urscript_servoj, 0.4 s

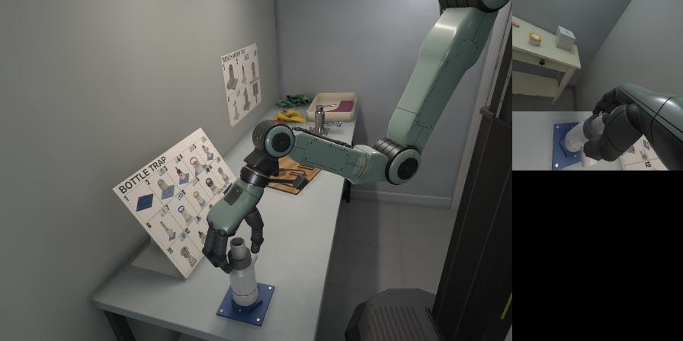R joints -24 18 101 8 -83 -13, 604 281 148, 0 -1 -100, 79 61 0, 56, tips 20 18 149, 31 94 150, 8 94 150, -14 49 79. Torso joints 735. Base. Camera 487 779 617, 11 -88 -47, -99 -7 -10
servoj([-0.4126, 0.3150, 1.7628, 0.1432, -1.4478, -0.2214])
rq_move(130)
set_thumb([0.020, 0.018, 0.149])
set_index([0.031, 0.094, 0.150])
set_middle([0.008, 0.094, 0.150])
set_ring([-0.014, 0.049, 0.079])
set_torso([0.735])
set_base([0.000, 0.000, 0.0000])

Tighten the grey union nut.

servoj([-0.3016, 0.4402, 1.5650, 0.5259, -1.6030, -0.8495])
rq_move(129)
set_middle([0.008, 0.093, 0.150])
set_base([0.000, 0.000, -0.0001])
